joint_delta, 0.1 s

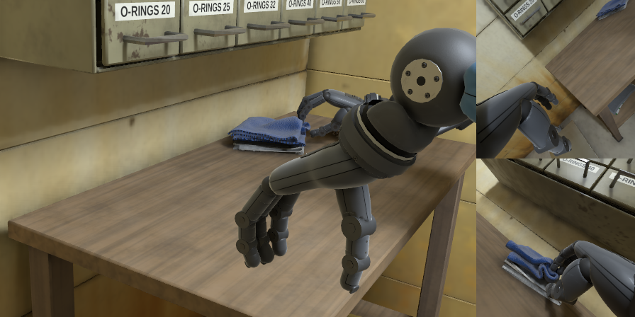R joints 100 130 -129 103 78 28 0, 290 -700 876, 65 -27 -71, 65 -28 71, 27, tips 17 26 123, 25 68 124, 6 71 124, -14 68 121. L joints 92 36 -81 92 84 -59 3, 590 96 959, 0 0 -100, -60 80 0, 70, tips 17 -3 123, 27 -90 125, 6 -90 125, -16 -90 121. Torso joints 305. Camera 791 574 1222, -24 -92 -31, -97 24 5

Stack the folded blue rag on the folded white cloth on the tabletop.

R503495500495502498500495t500502500i500497500m500497500r500496500 Lt500500500i500500500m500500500r500500500
